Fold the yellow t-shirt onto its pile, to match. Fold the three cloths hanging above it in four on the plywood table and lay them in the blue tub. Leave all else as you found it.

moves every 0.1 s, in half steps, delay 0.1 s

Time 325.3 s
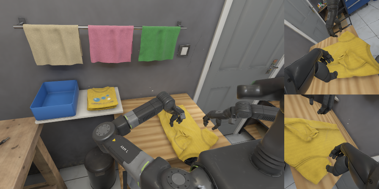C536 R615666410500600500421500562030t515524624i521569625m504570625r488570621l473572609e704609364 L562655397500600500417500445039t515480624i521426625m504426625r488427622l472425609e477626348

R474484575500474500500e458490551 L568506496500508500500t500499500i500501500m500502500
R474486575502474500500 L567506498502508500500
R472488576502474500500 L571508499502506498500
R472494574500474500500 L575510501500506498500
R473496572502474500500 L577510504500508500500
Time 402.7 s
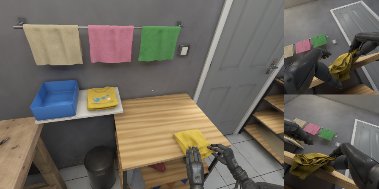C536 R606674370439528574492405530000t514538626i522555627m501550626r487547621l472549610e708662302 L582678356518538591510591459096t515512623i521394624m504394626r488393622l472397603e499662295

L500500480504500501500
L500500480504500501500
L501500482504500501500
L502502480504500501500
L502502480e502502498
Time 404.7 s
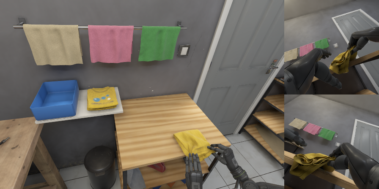C536 R606674370439528574492405530000t514538626i522555627m501550626r487547621l472549610e708662302 L580684352517528594508595470096t515512623i521394624m504394626r488393622l472397603e501666292

L501502518e503494515
L501500518
L499500518
L497500518
L498498520
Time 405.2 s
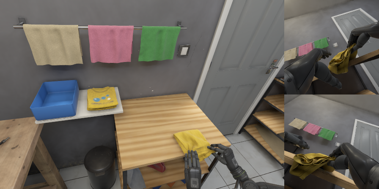C536 R606674370439528574492405530000t514538626i522555627m501550626r487547621l472549610e708662302 L581685357517528594508595470096t515512623i521394624m504394626r488393622l472397603e502665294

L498498520
L498498520
L497496518
L497496518
L497496518
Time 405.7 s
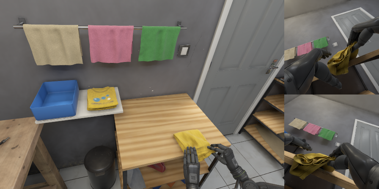C536 R606674370439528574492405530000t514538626i522555627m501550626r487547621l472549610e708662302 L580684362517528594508595470096t515512623i521394624m504394626r488393622l472397603e503664296

L499494518
L499494518
L497494516
L498496512
hold
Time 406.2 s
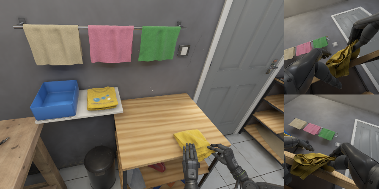C536 R606674370439528574492405530000t514538626i522555627m501550626r487547621l472549610e708662302 L580683367517528594508595470096t515512623i521394624m504394626r488393622l472397603e503663298

hold
L498498500
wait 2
Lt500499501i500505502m500501500r500502500l500502501
L498496498t500496501i500508501m500505500r500505500l500504502
L498492498t500495501l500504502
L498490498t500494501i500505500m500504500r500504500l500505502e497492506
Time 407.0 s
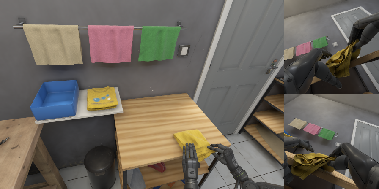C536 R606674370439528574492405530000t514538626i522555627m501550626r487547621l472549610e708662302 L580682367517528594508595470094t515509624i521402626m504398625r488398622l473403606e503663298

L501490496t500494501i500504500m500505500r500504500l500505502
L501492496i500505500r500504500l500505502
L501494496t500498500i500505500m500505500r500504500l499506501
L498492498i500505500m500505500r500504500l499504500
L498492498t500500499i500505500m500505500r500504500l500502500
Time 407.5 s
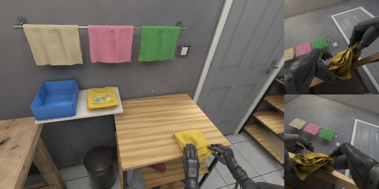C536 R606674370439528574492405530000t514538626i522555627m501550626r487547621l472549610e708662302 L580681366517528594508595470081t515503625i521409625m504405625r488403622l473415610e502662299

L498492498t500497500i500505500m500505500r500504500l500499499
L501492496t500495500i500505500m500505500r500504500l499497498
L501492496i500505500m500505500r500504500l499497498
L499494496t500496500i500505500m500505500r500504500l499492498
L499494496t500496500i500505500m500505500r500504500
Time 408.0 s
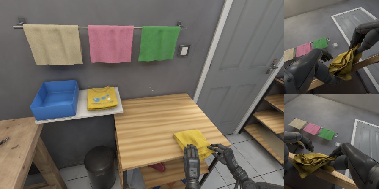C536 R606674370439528574492405530000t514538626i522555627m501550626r487547621l472549610e708662302 L580679366517528594508595470068t515498625i521417625m504413625r488410622l473416611e502661298

L499494496t500496500i500505500m500505500r500504500
L501492496t500496500i500505500m500505500r500504500
L501492496t500496500i500505500m500505500r500505500
L498492498t500496500i500505500m500505500r500505500
L498494498t500496500i500505500m500505500r500505500
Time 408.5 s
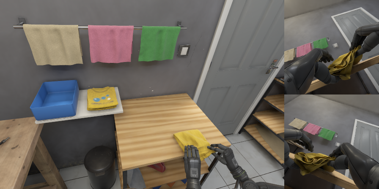C536 R606674370439528574492405530000t514538626i522555627m501550626r487547621l472549610e708662302 L581678365517528594508595470056t515493625i521424625m504419626r488416622l473410609e502661298

L498494498t500496500i500505500m500505500r500505500
L500494498t500496500i500505500m500505500r500505500
L498492498t500495500i500505500m500505500r500505500
L498492498t500495500i500505500m500505500r500505500
L498492498t500495500i500505500m500505500r500505500
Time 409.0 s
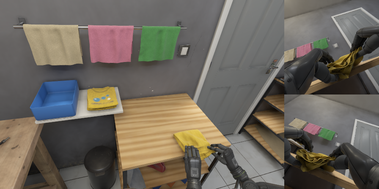C536 R606674370439528574492405530000t514538626i522555627m501550626r487547621l472549610e708662302 L581676364517528594508595470042t515487625i521432625m504427625r488424622l472410609e501661298

L500494498t500495500i500505500m500505500r500505500
L500494498t500495500i500505500m500505500r500505500
L499494496t500495500i500506500m500505500r500505500
L499494496t500495500i500506500m500505500r500506500
L498494498t500495500i500506500m500505500r500506500
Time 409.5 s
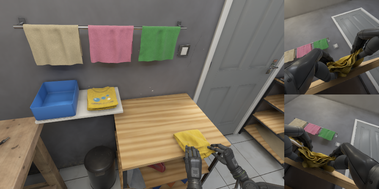C536 R606674370439528574492405530000t514538626i522555627m501550626r487547621l472549610e708662302 L581675364517528594508595470027t515480625i521440626m504435626r488431622l472410609e501661298

L500494498t500495500i500506500m500506500r500506500
L498494498t500494500i500506500m500506500r500506500
L498496498t500494500i500507500m500506500r499506500
Lt500494500i500507499m500506500r499506500
L500498498t500494499i500506498m500506499r500506500
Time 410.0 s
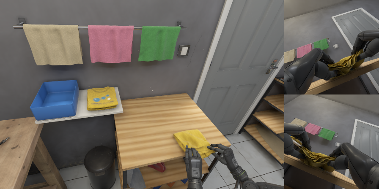C536 R606674370439528574492405530000t514538626i522555627m501550626r487547621l472549610e708662302 L581674363517528594508595470012t516473625i521448626m504444626r487441622l472410609e500661298

Lt499493499m500506499r500506500
L500496498t499492499m500506499r500506499
Lt499498500m500505500r500506499
L498498498t500494498i499503499m500502499r500506500
Lt501481494i499509496m500505497
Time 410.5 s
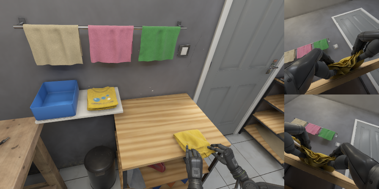C536 R606674370439528574492405530000t514538626i522555627m501550626r487547621l472549610e708662302 L581674363517528594508595470007t515472625i521450625m504450626r487451622l472410609e500661298

Lt502470489i498515493m500507495l501501500
Lt503467487i498517492m501509495
Lt503469487l500501500
Ll500502501
hold
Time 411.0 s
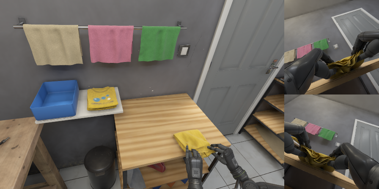C536 R606674370439528574492405530000t514538626i522555627m501550626r487547621l472549610e708662302 L581674363517528594508595470003t516467624i521449626m505449626r487453622l472411609e500661298

Li498519492
Lm499509495l500499500
Lt502470487
Lt503468486i497518491m500510495
hold
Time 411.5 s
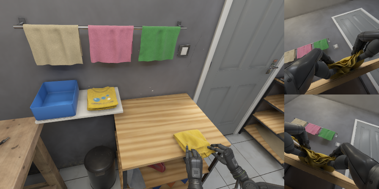C536 R606674370439528574492405530000t514538626i522555627m501550626r487547621l472549610e708662302 L581674363517528594508595470003t516468625i522450626m504450626r487454622l472412610e500661298

hold
Li497519491
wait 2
R498484500498500500500 L498484502496500499500t502468487e494490509
R499468504494500497500 L497468504494500499500
R498452510489500496500 L494450509490500498500
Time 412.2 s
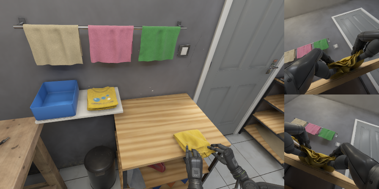C536 R606672370439529574492405531000t514538626i522555627m501550626r487547621l472549610e709661302 L581672363517529594508595469003t516468625i522449626m505449626r487454622l472412610e499659299

R498440514485502495500 L493440515485500495500
R494434519485500495500 L490434521483500495500e479464516
R494434523485500495500 L489436525483502495500e482460521
R492438531483500495500 L488440530484500497500e484460521
R491440537480500496500 L487440536482500497500e486460522
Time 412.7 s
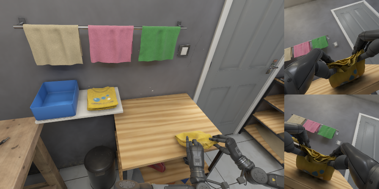C536 R605659374440540570489410542000t514538626i522555627m501550626r487547621l472549610e711657305 L580659367519540590511590458003t516468625i522449626m505449626r487454622l472412610e495652302

R491442541482500497500 L485442540483500495500e488456522
R491446541483500495500 L485444540483500495500e488456522
R489444541481500494500 L487444540483500495500e490452523
R488448543481500494500 L486448542481500494500
R490450545481500494500 L484450544481500494500
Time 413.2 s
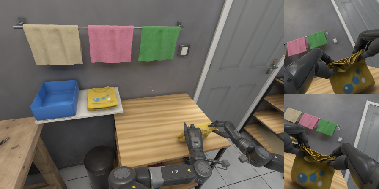C536 R603645384442553562485419556000t514538626i522555627m501550626r487547621l472549610e710648320 L577645377521553582515581444003t516468625i522449626m505449626r487454622l472412610e492641308

R489452547481500494500 L484450546480500496500
R490448545481500494500 L484448544482500497500e496446520
R488446543481500494500 L487444540483500495500e496442520
R492440535481502494500 L488442532481500494500
R493436527481502494500 L489438526481500494500
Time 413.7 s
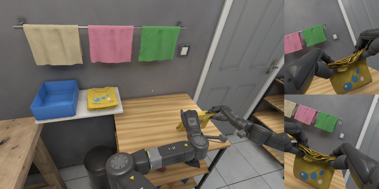C536 R600631397445567550481432571000t514538626i522555627m501550626r487547621l472549610e704634337 L573631390524566571518569430003t516468625i522450626m505449626r487454622l472412610e491625314

R492432521483500495500 L492432521481500494500
R493432517482500497500 L493432517482500497500e505440515
R496430513484500497500 L493430515484500497500e506440513
R496430509487500496500 L494430511486500498500e508446512
R497430504491500496500 L495430503491500496500e508452510
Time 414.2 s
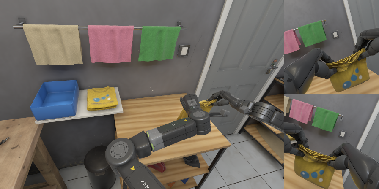C536 R599616402448575540480443580000t514538626i522554627m502550626r487547621l472549610e700624344 L571616395527575560520557420003t516468625i522450626m505449626r487454622l472412610e492613317

R498428500492500499500e484456520 L498430500494500499500e509454508
R498430498 L498432498496500499500e509456506
R500430498496500499500 L498430498496500499500
R498432498 L498432498
R498432498498500498500 L498432498498500500500
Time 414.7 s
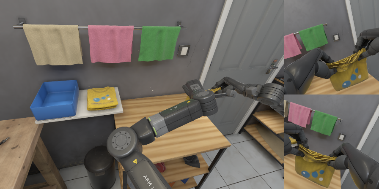C536 R598597403449579534479449584000t514538626i522554627m502550626r487547621l472549610e694611350 L571597396528579555521551417003t516468625i522450626m505449626r487454622l472412610e495599319

R498444498 L496444497
R499458496 L497458495
R501478496 L499478496
R500490498
hold
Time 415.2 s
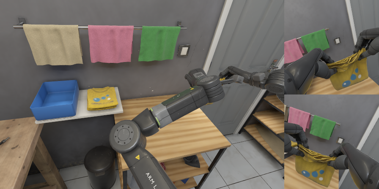C536 R598587403449579534478450584000t514538626i522554627m502549626r487547621l472549610e691607352 L571587396528579554521550416003t516468625i522450626m505449626r487454622l472412610e497595320

hold
hold
hold
R499496496
L497496495
